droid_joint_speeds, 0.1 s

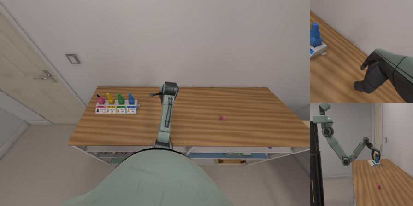R joints 5 24 118 7 -105 -7, 639 -8 157, 0 0 -100, 100 9 0, 29, tips 19 23 149, 19 89 150, 8 53 89, -13 49 80. Torso joints 663. Base. Head 5 50. Camera 106 6 758, 64 5 -77, 8 -100 0

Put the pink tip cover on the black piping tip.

[0.50, -0.08, -0.03, 0.19, 0.13, -0.23, 0.75, 0.000, 0.000, 0.000, 0.000, 0.000, 0.000, 0.000, 0.000, 0.000, 0.000, 0.000, 0.000, 0.000, 0.000, 0.000, 0.00, 0.00, 0.00]
